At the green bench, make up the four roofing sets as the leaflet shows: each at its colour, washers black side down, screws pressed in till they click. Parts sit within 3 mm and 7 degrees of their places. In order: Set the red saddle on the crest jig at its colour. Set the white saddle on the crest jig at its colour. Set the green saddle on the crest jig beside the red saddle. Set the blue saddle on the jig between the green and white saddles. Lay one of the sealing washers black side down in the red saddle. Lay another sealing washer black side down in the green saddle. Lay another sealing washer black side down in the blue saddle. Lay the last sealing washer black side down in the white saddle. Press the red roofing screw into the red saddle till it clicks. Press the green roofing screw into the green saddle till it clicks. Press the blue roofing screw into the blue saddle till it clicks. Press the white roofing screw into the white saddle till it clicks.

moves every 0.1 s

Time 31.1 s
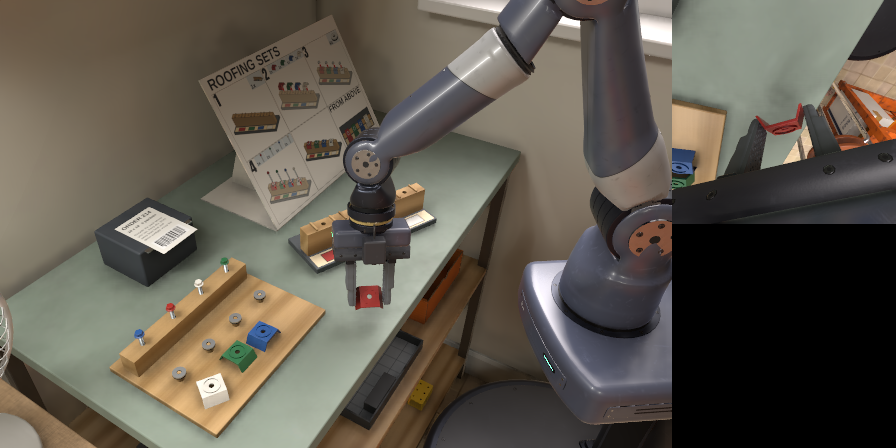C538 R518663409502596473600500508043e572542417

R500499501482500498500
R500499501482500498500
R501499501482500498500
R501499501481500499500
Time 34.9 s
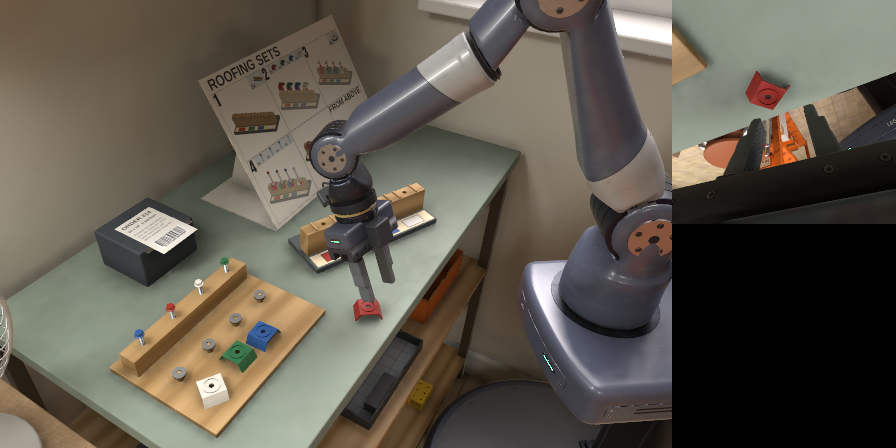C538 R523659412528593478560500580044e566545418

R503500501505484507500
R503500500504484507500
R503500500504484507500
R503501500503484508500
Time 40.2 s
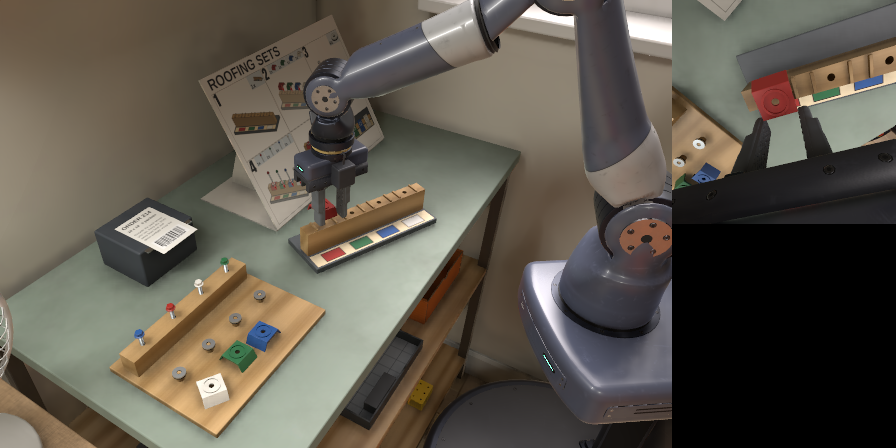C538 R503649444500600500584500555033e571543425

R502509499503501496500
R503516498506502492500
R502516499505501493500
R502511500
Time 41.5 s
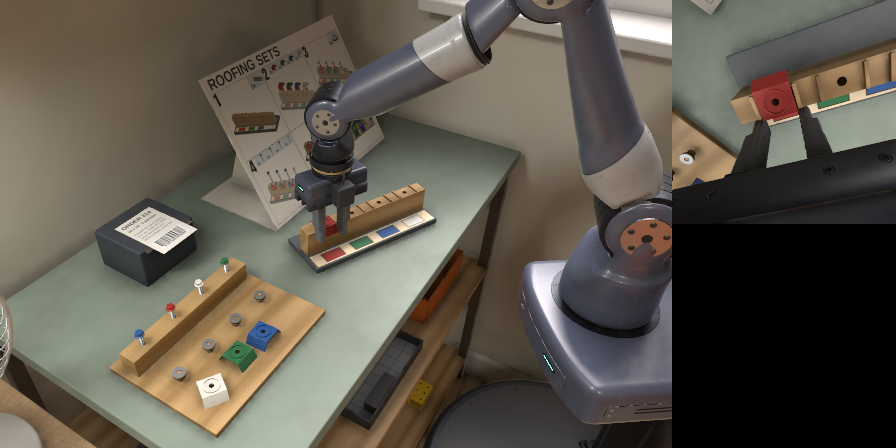C538 R504658443501600501584499554033e567545426

R501499500500500500508
hold
hold
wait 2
R500487499
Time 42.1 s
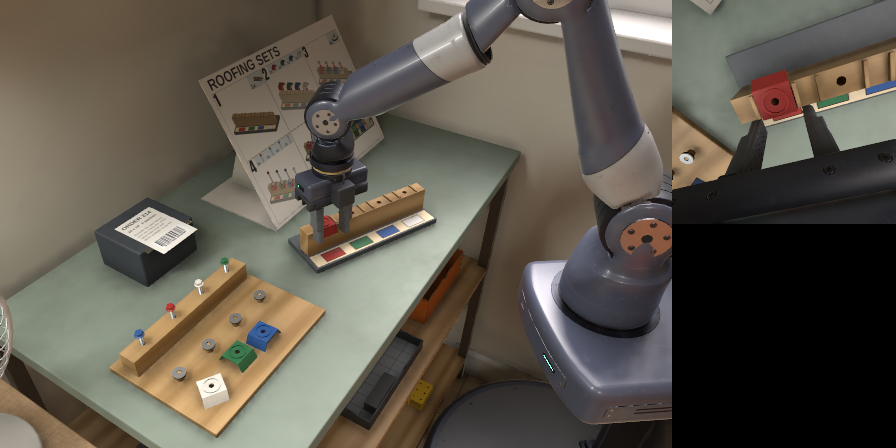C538 R504658443501600501584499554041e567545426

R498475495499501500503
R492475481
R485483466500501500500
R481492457500502500500
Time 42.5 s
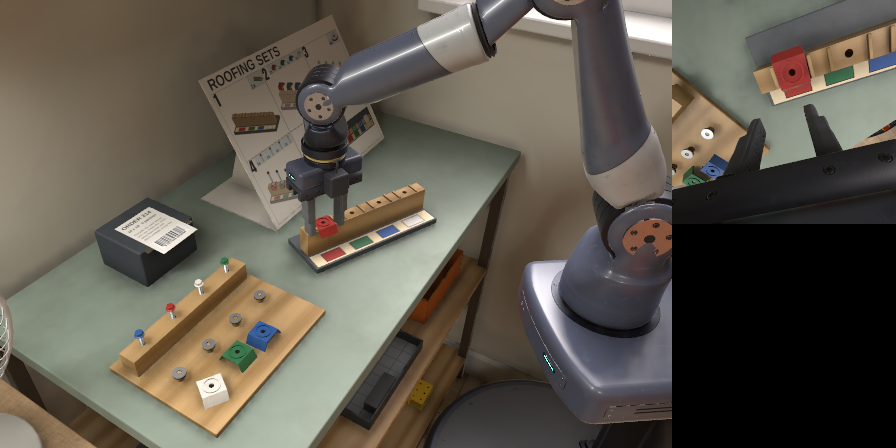C538 R500648435501600500585499553044e569543422

R479498455500502500500
R479500455
R480500454500501500500
R480499455499502500500
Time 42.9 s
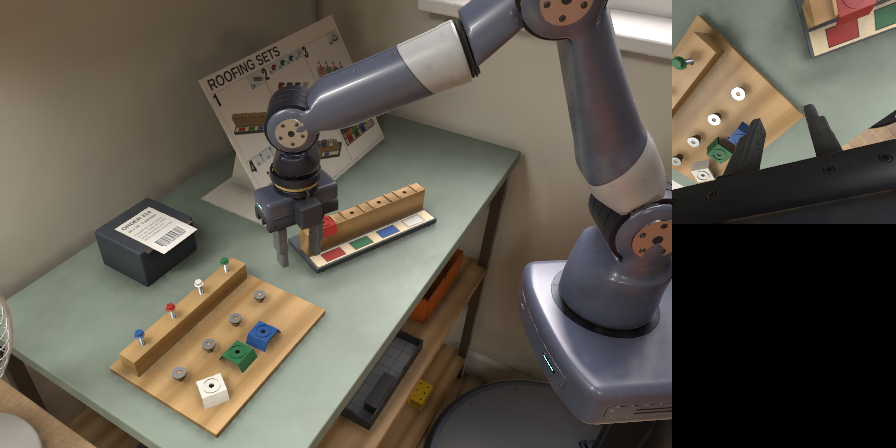C538 R490648415501600501586499550044e563547414

R479499456499502501500
R479500455
R480500455500502500500
R480499455
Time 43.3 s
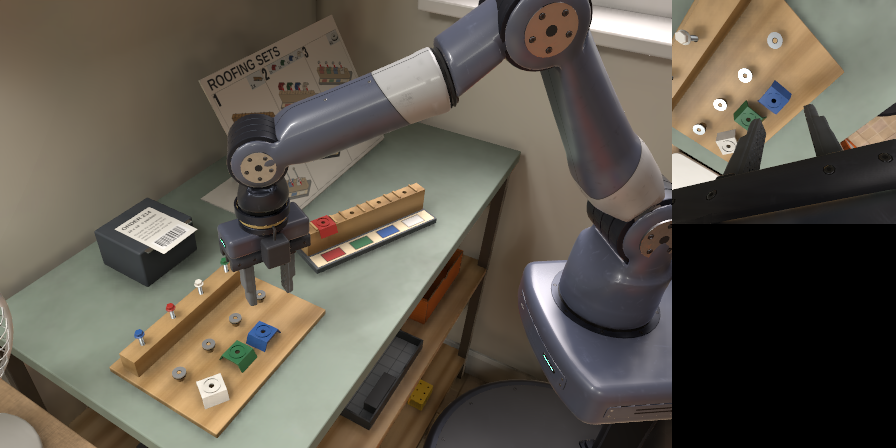C538 R480648395501600501588499548044e556553405

R480499455499502500500
R479500455
R480502457500501501500
R482512461500502501500
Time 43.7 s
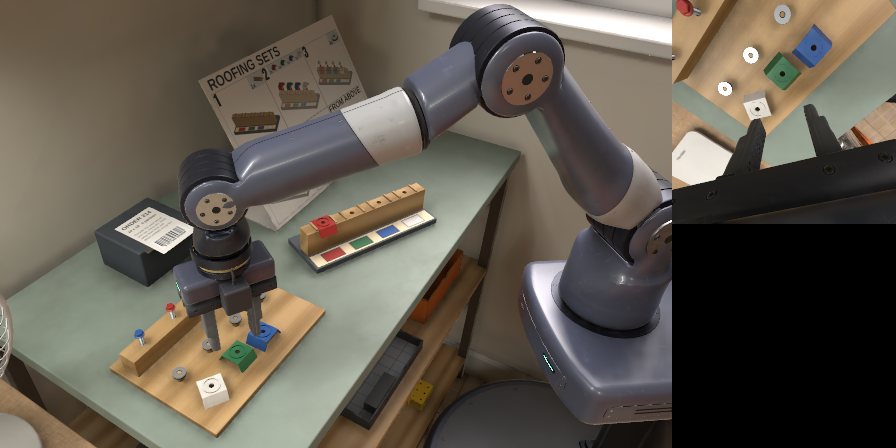C538 R471648375501600501589499546044e548562395

R486523467
R492527481499501500500
R497523493
R499513500
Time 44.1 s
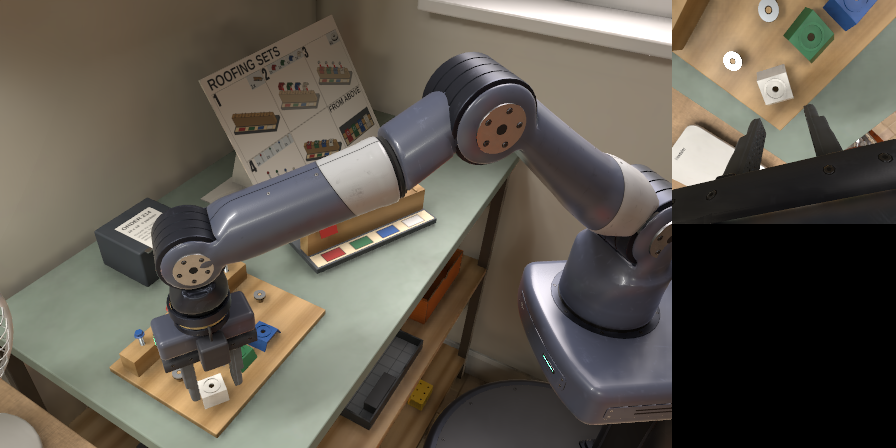C538 R466659366501600501590499544044e542571390

hold
hold
R501499501
R501500501
R500507501
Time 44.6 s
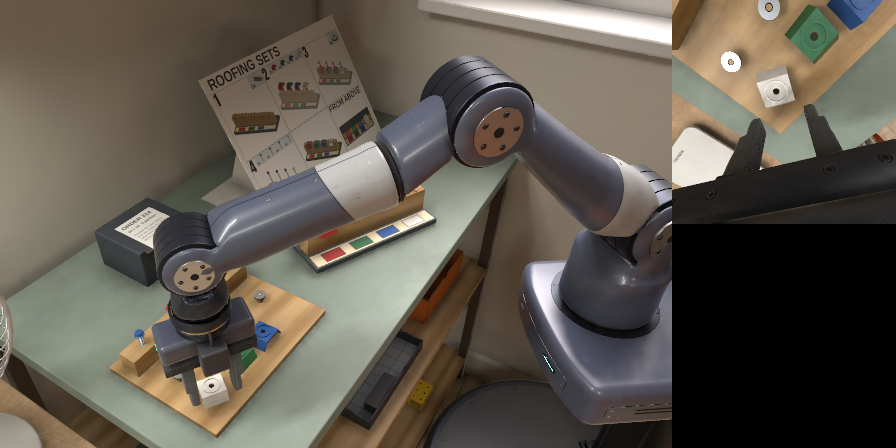C538 R466660366500600500590499544044e542572390

R500514501
R500515501
R500512501
R501507501
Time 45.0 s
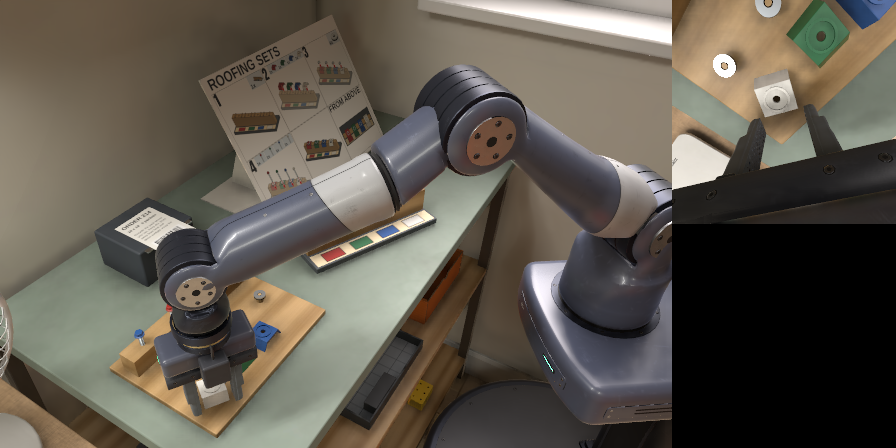C538 R466667366501600500590499544044e540575389

R501503501
hold
hold
R501499501500501500485
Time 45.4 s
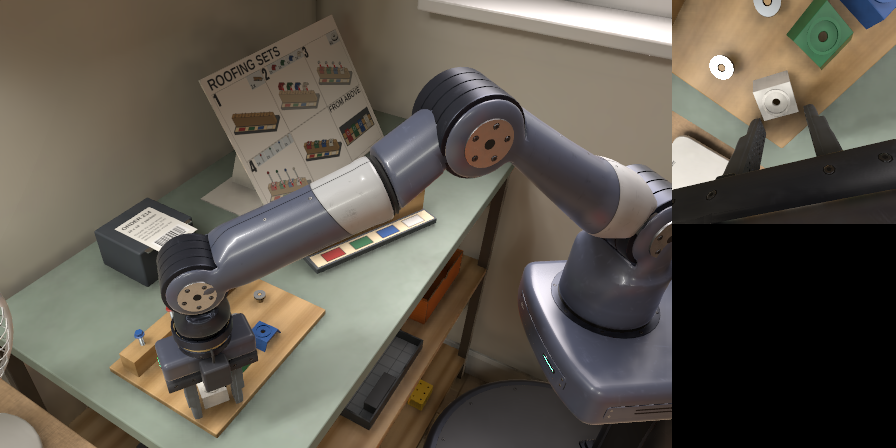C538 R466668366500600500590499544044e540575389

hold
hold
hold
hold
hold
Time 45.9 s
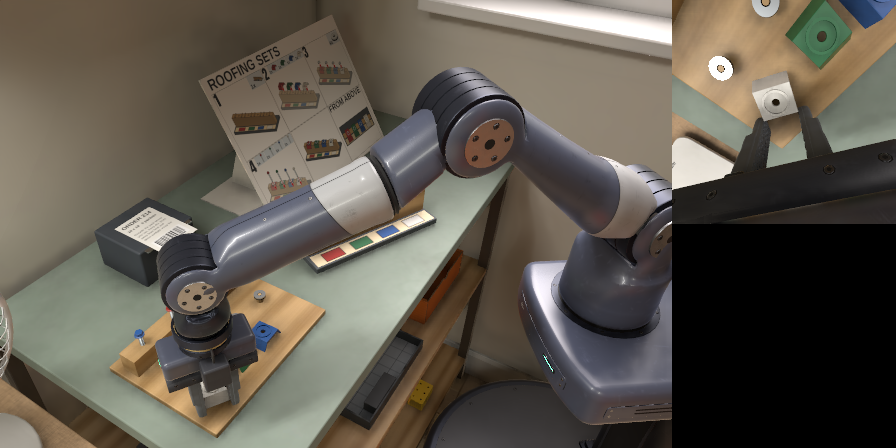C538 R466668366501600500590499543033e540575389

R503485503500499500505
R507471508
R515467521500499500500
R523471533500499500500
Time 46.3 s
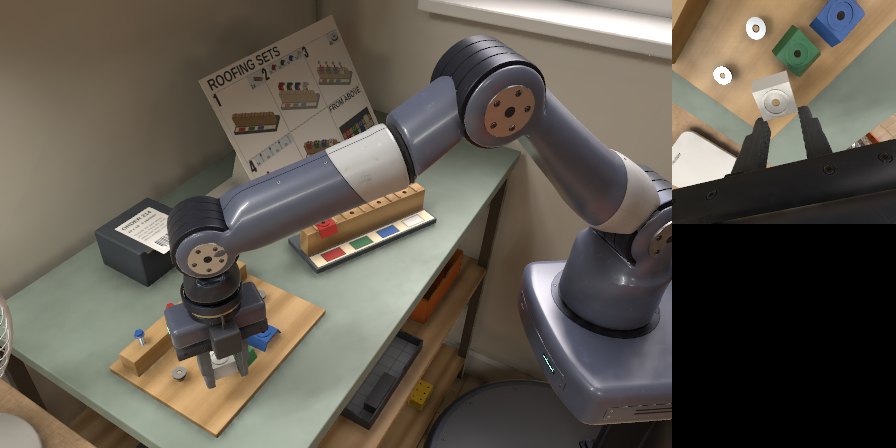C538 R470657372500600500589500545033e544567392

R529477540500499500500
R532483543500498500500
R532488544
R532491544500499500500
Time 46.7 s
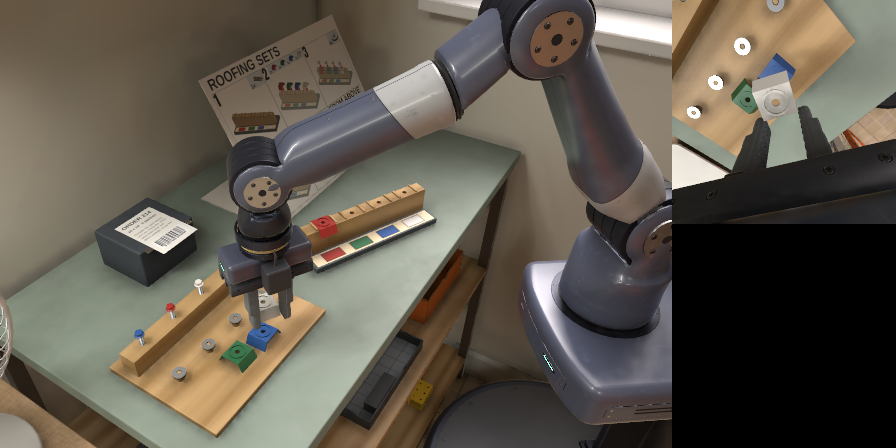C538 R484650391500600500588500547033e556553402

R533494545501498500500
R533496545
R533497545500499499500
R532497545500499499500
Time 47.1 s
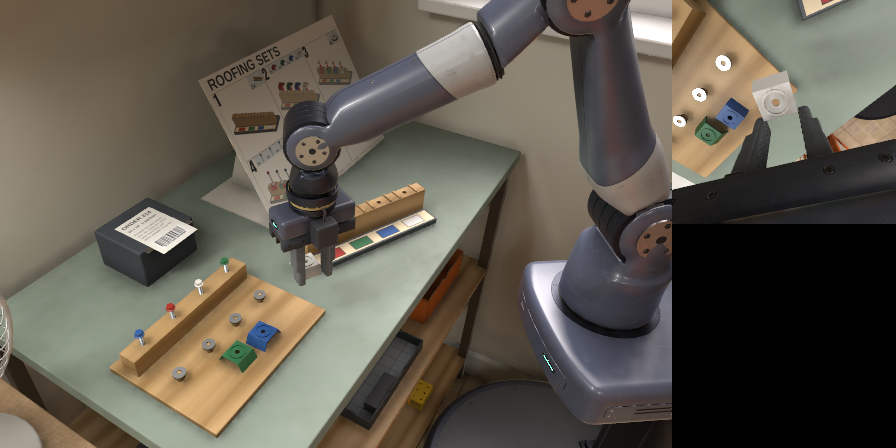C538 R499648410500600500587500549033e568544411

R533498545500498500500
R533499545501498500500
R533500545
R532500546501499500500
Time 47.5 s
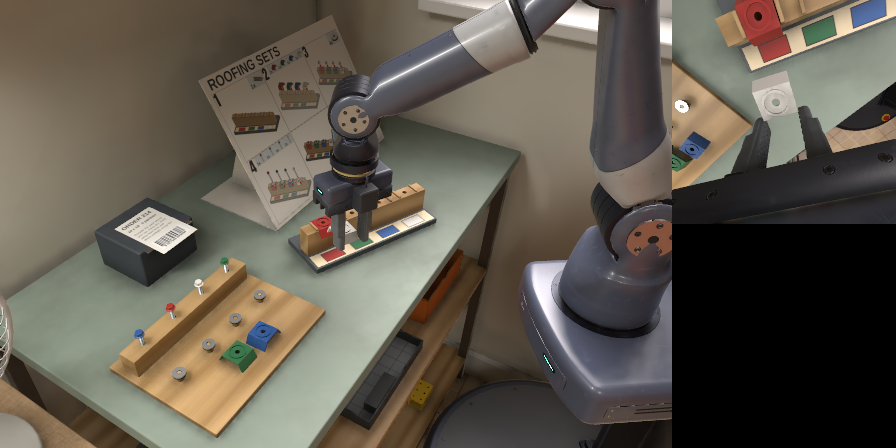C538 R513648430500600500586500551033e579539418

R532500545500498500500
R532500544
R532501545501499500500
R532502546501498500500
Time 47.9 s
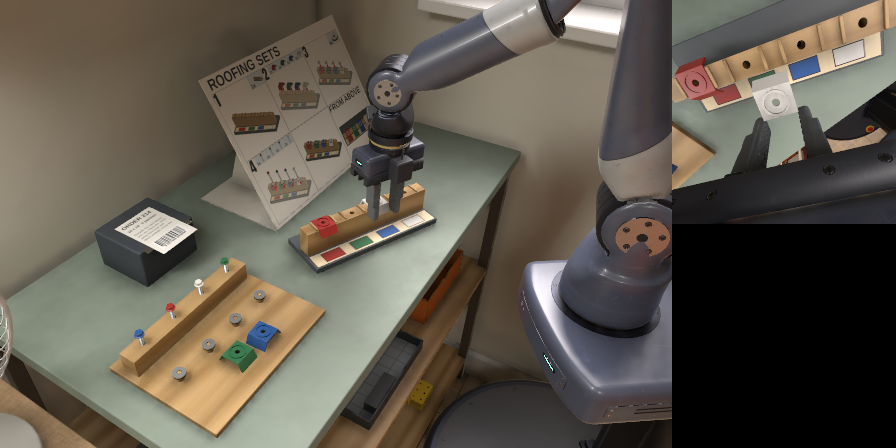C538 R528649449500600500585500553033e587536423

R532502544
R531503543501499499500
R525504536501499499500
R518505526
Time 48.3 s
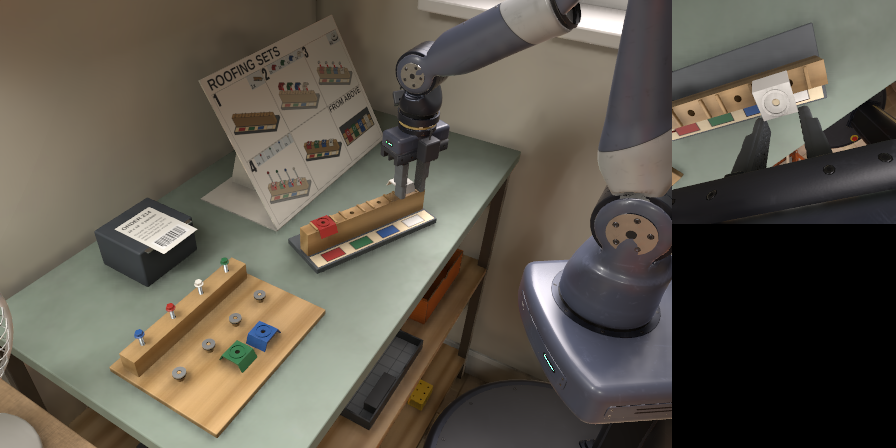C538 R540650466500600500584500554033e592536428

R510504514
hold
hold
hold
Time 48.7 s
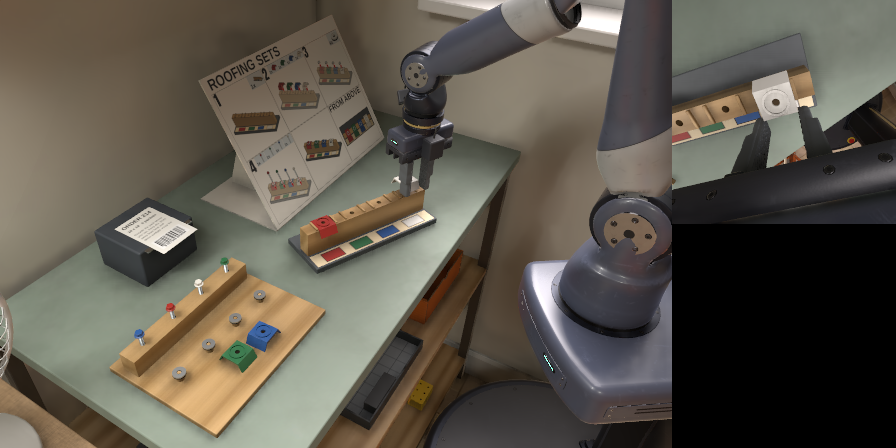C538 R542651468501600500584499554033e592536430

hold
hold
hold
R499500500
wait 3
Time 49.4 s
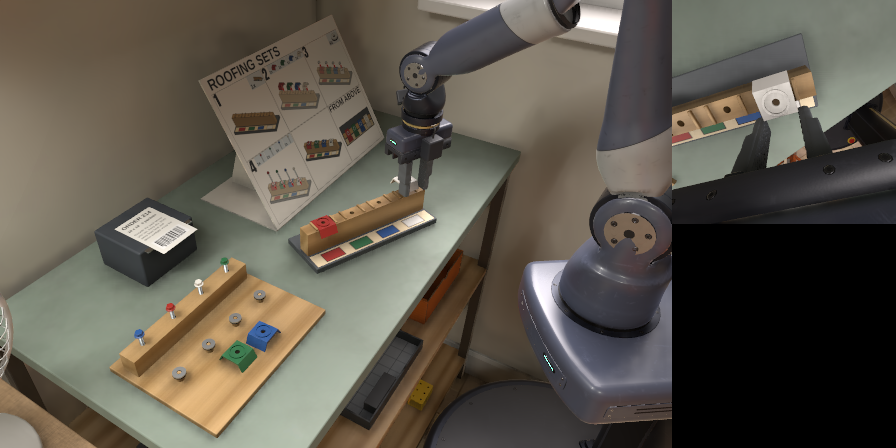C538 R541651468501600500584499554033e591536430

R500505499497500505500
R500510498495500508500
R500511499496500506500
R500509499
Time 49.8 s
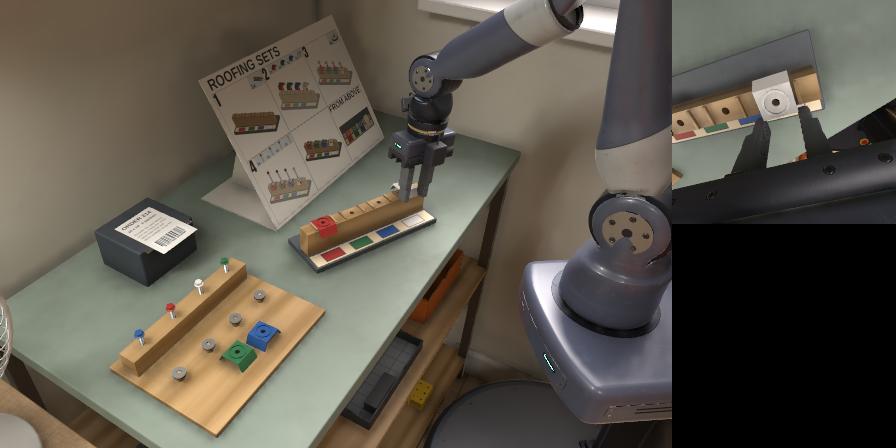C538 R541655468493600495584509554033e591536432

R501507500
R501504501501500499500
R501503501504500495500
R501503500506500492500
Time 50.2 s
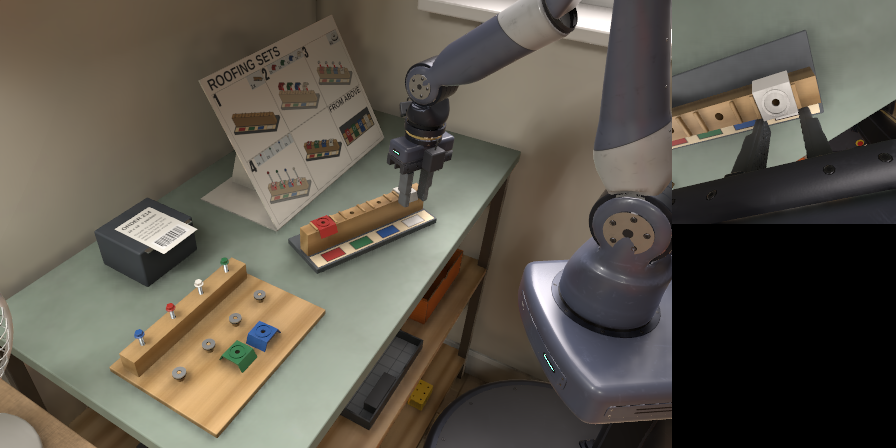C538 R542657468496600498584505554033e589537433

R500502500504500494500
hold
hold
R501500500500500500510
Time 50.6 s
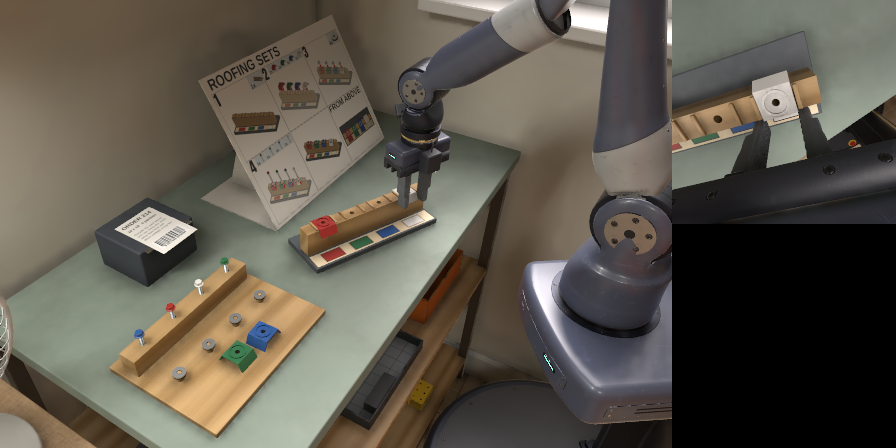C538 R541657468501600501584498554033e588537432

R501500500500500500508
hold
hold
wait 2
R498485497500499500500
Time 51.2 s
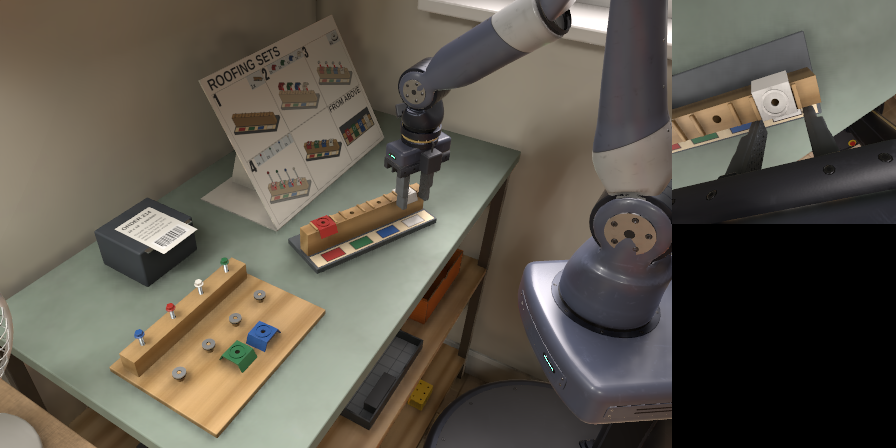C538 R542658468501600501584498554041e588537432

R493472493500498500503
R482475480500497500500
R470486468499495500500
R463493461499494500500
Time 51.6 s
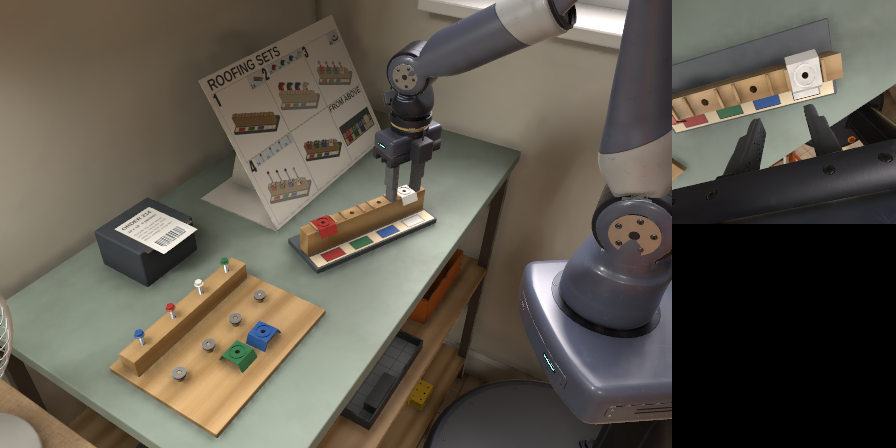C538 R534648460501600501581499559044e590536427

R462498460500494500500
R462500459500494500500
R462500460499494501500
R462500461499494501500
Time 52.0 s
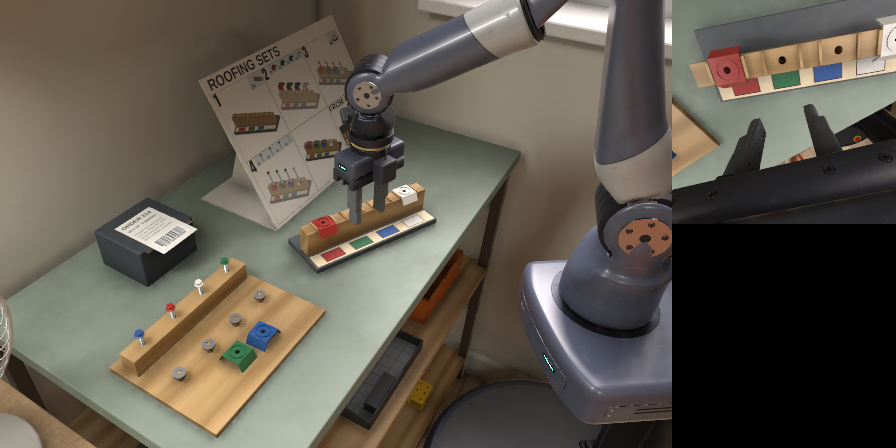C538 R517647442501600501575498566044e581538423

R462500460499494500500
R463500460499494500500
R463500460499494501500
R463500461500495501500
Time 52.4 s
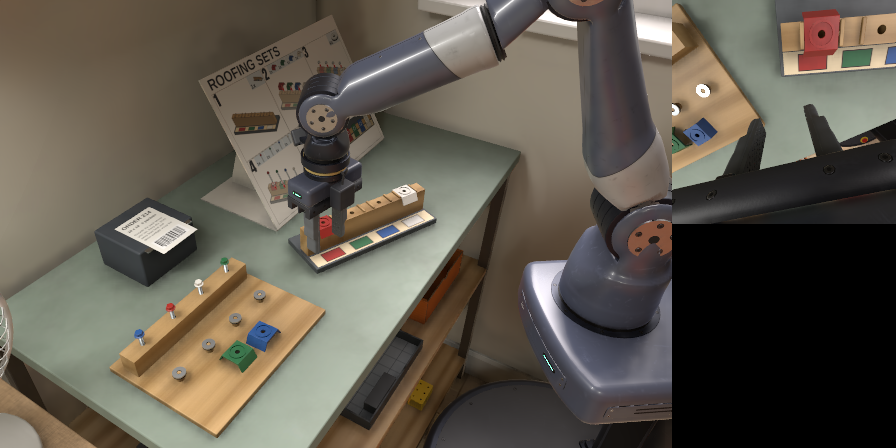C538 R499647425501600501569499572044e570543417

R463500461500495500500
R463500461499494500500
R463500461499494501500
R462499460499494501500
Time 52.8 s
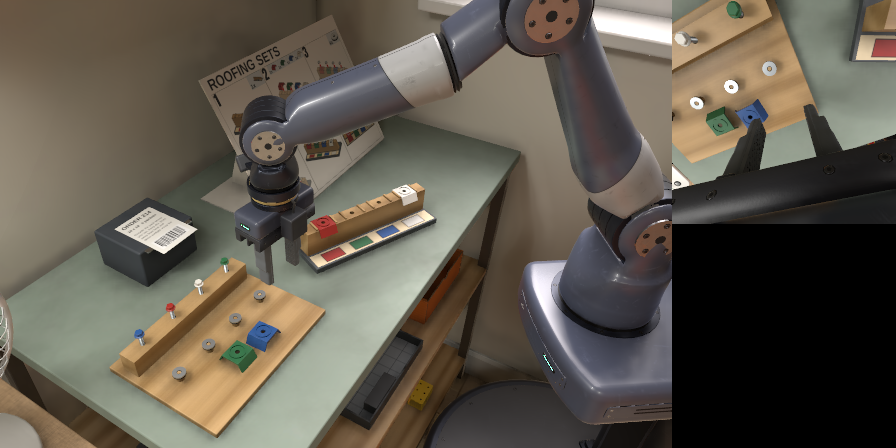C538 R482648407501600501563499578044e558551410

R463501461499494501500
R466511464500494501500
R471521469500494500500
R482527481499496500500
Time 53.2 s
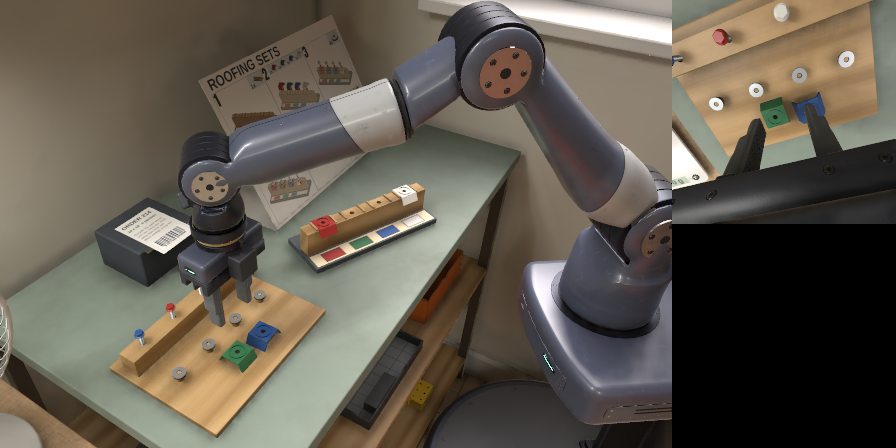C538 R467653391501600501555498583044e545564402

R492527492499497501500
R498516498
hold
R501499501
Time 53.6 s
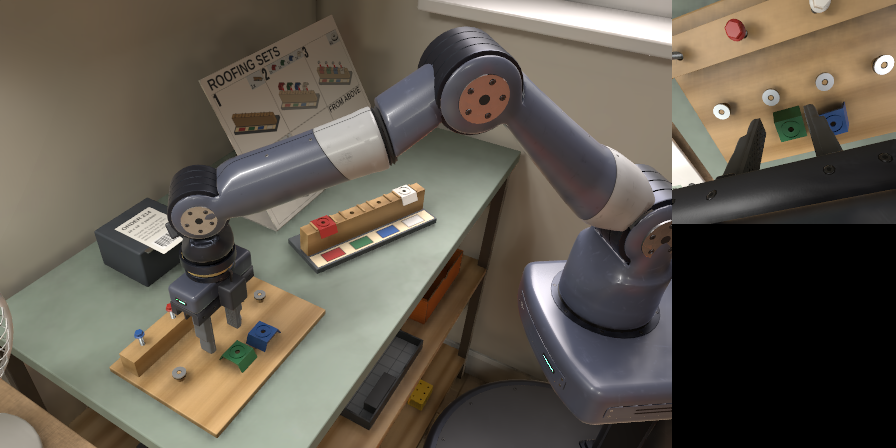C538 R465660389501600500553499585044e541568401

hold
hold
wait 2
R502498501
hold
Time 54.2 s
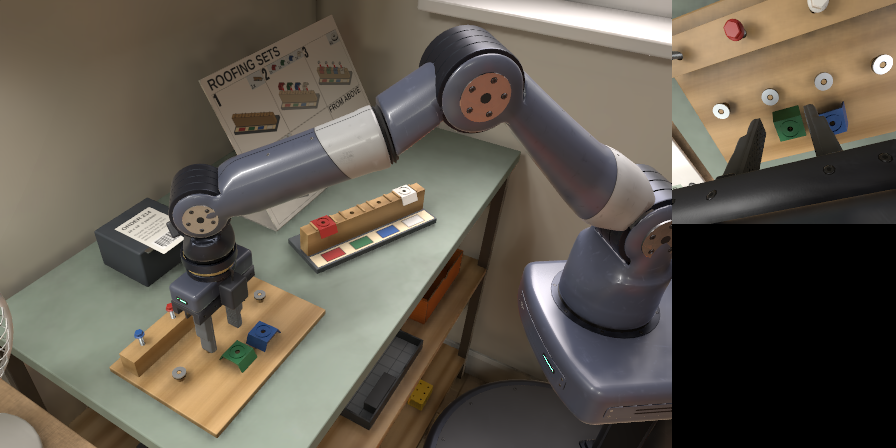C538 R465660389500600500553500585044e542568401

R501499501
hold
hold
R501498501500493500487
R501496500500485500500
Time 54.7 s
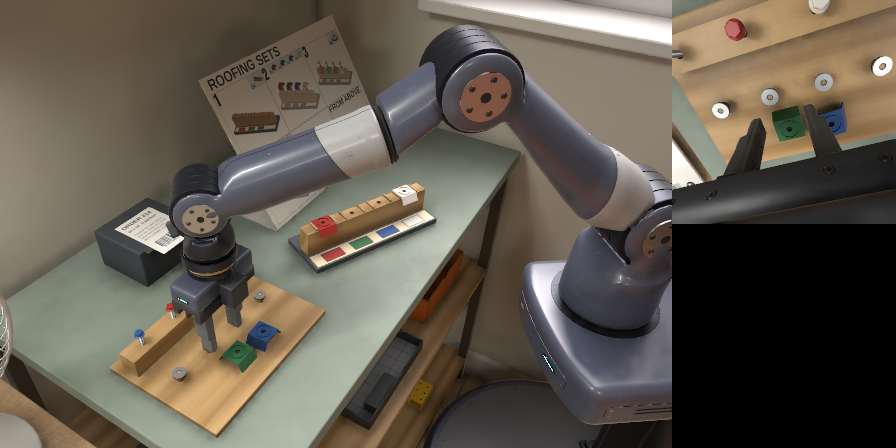C538 R465660389501600500549499587039e542568401

R501495500500482500500
R501495500500482500500
R501496500500483500500
R502496500500483500500
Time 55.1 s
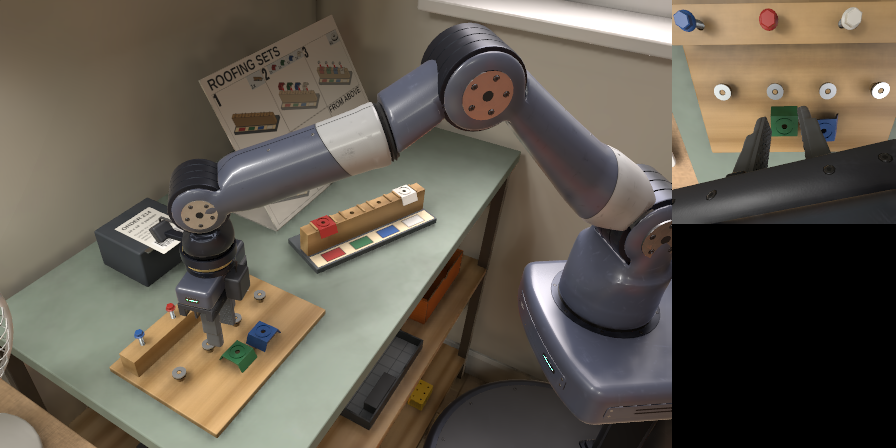C538 R465658389501600500524499597031e542567401

R503496500500482500500
R503496500500482500500
R503496499500482500500
R503497499500483500500
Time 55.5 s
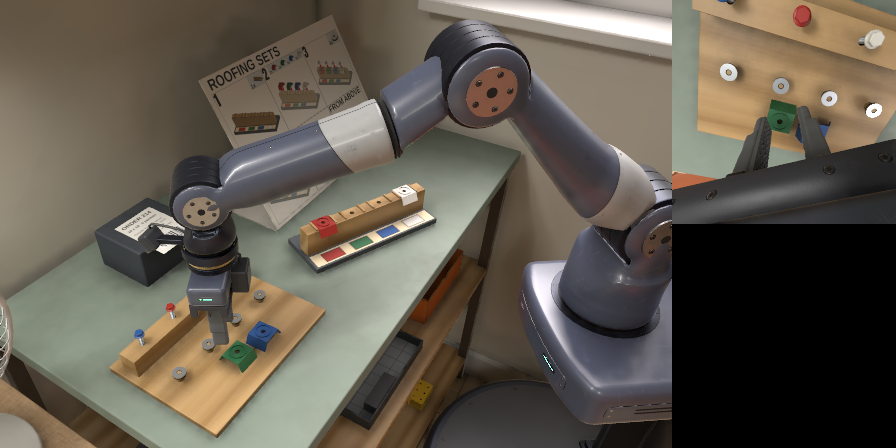C538 R466657389501600501500499600031e543566401

R503497499500483500500
R504498499499483500500
R504498499499483500500
R504499499500483501500
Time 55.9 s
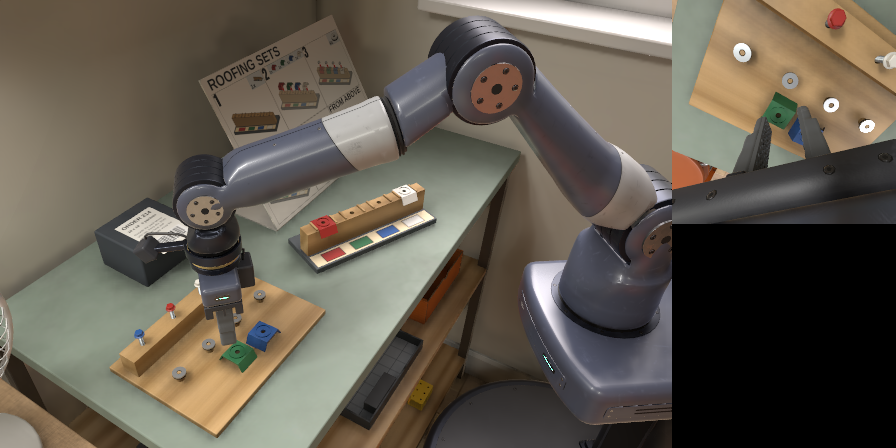C538 R467656388501600500470500595031e544565401

R504499499500482501500
R504499499500482500500
R504500499500483500500
R504501498500483500500
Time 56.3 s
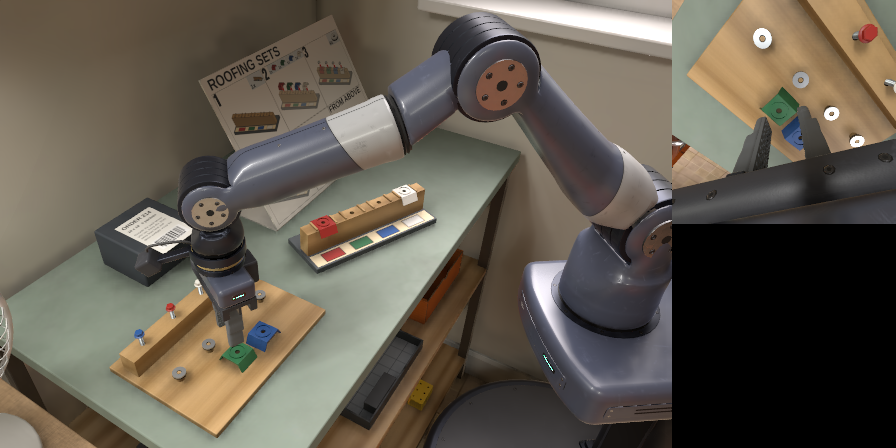C538 R468656387500600500446500584031e545564400

R504501499500482500500
R503501499500482500500
R503501499500483500500
R503502500500484500500
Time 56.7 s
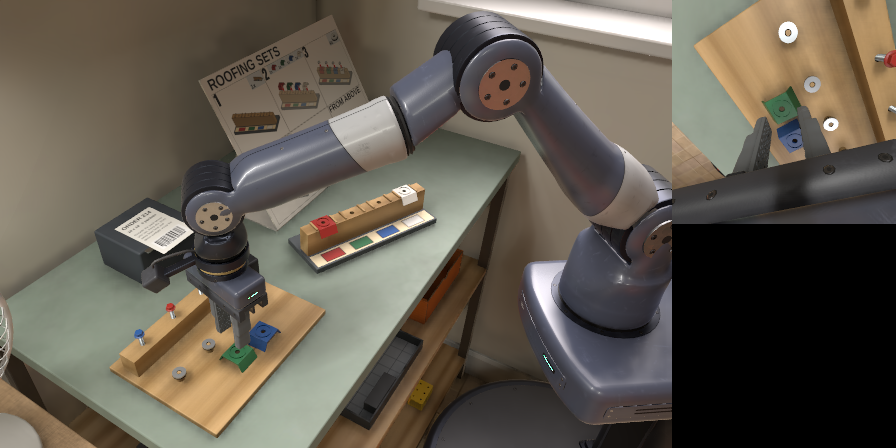C538 R469657386501600500425500566031e545564400

R502504500500486500500
R502504500500489500500
R501503500500494500500
hold
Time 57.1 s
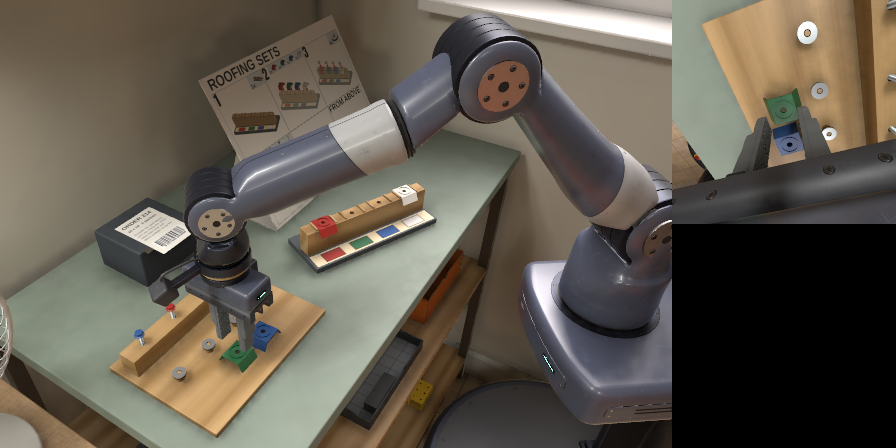C538 R470659386501600501415500553031e545564400

hold
hold
R501506501
R501512501
R502513501500499500500
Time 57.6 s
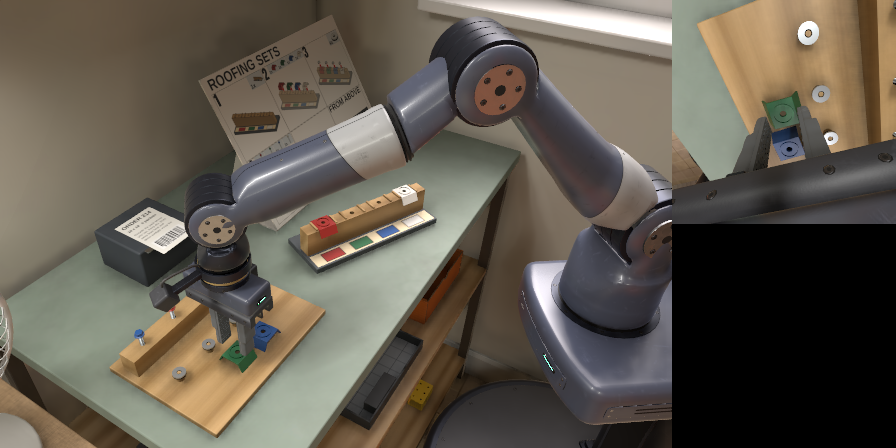C538 R470662386501600501415500553031e544565400

R501509500
R501505500
R501502500
hold
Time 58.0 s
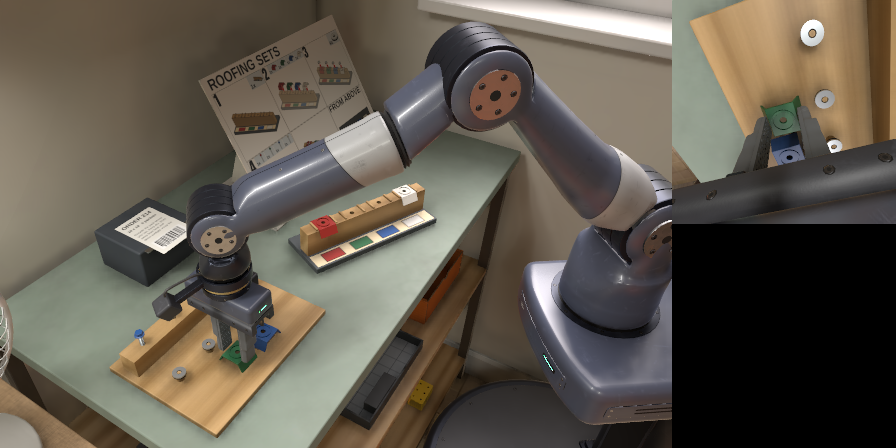C538 R470665386501600501415500552031e543566399

R501501501500500500490
hold
hold
hold
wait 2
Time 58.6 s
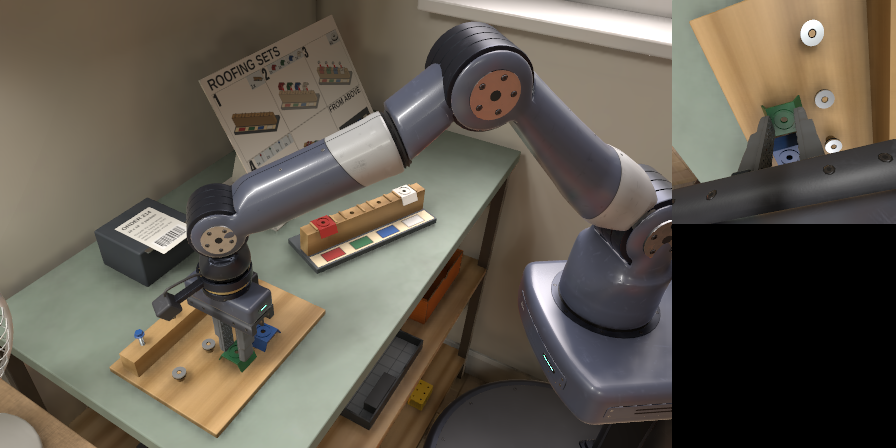C538 R470665386501600501415500552024e543566399

R503487502500502500505
R505473505500503500500
R510465516500505501500
R517465528500507500500
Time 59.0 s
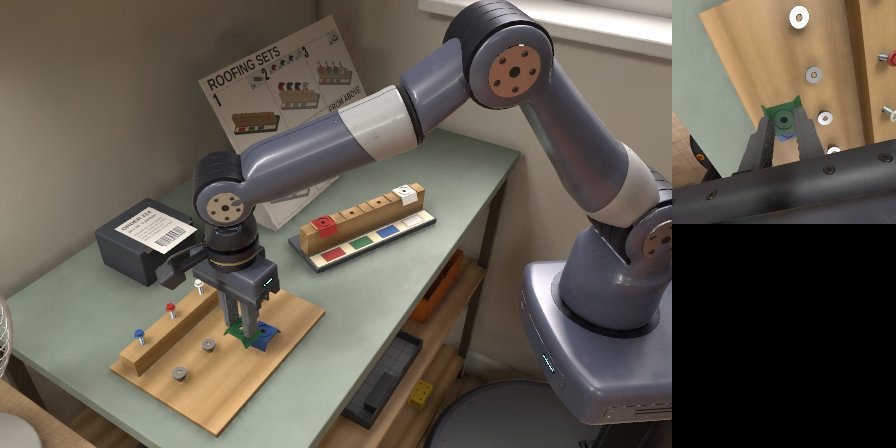C538 R473654391500600501418500557024e548561402

R522472536500507500500
R525480541500507500500
R526487544500507500500
R527492544500507499500
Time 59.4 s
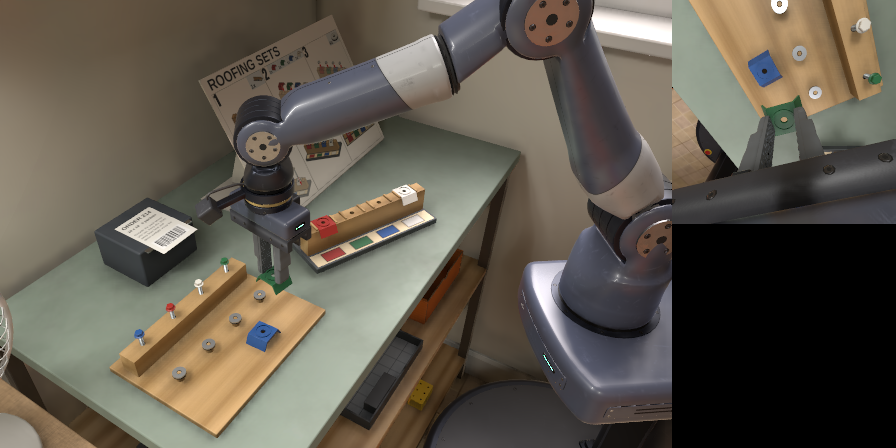C538 R484646408500600500425500566024e559550410

R527495545500507499500
R527497545500507500500
R528499545501507500500
R527500544501507500500
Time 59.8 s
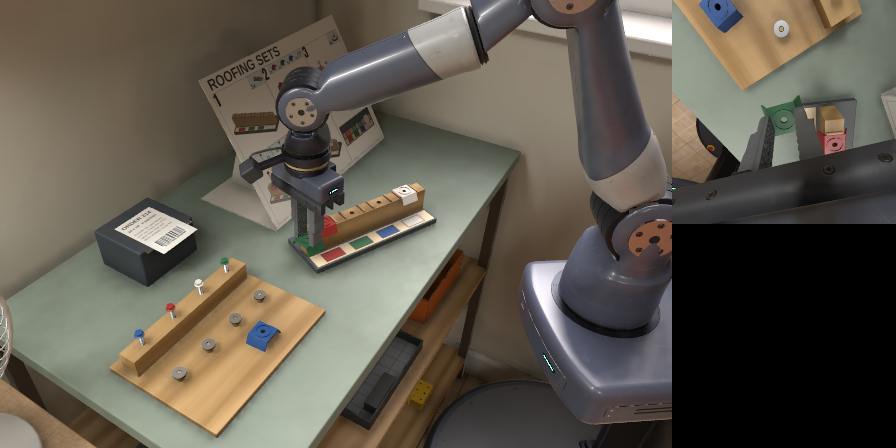C538 R496645428500600500432500574024e568544418

R527500545500507500500
R527500545500507500500
R526502544501507500500
R526503542501507500500
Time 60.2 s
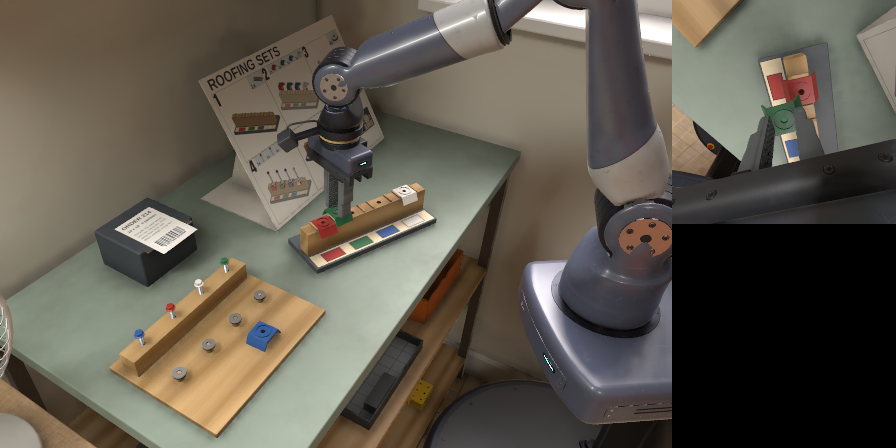C538 R508646448500600500441500581024e575541425

R521505534500505500500
R515506525500504500500
R508505513
R503501504
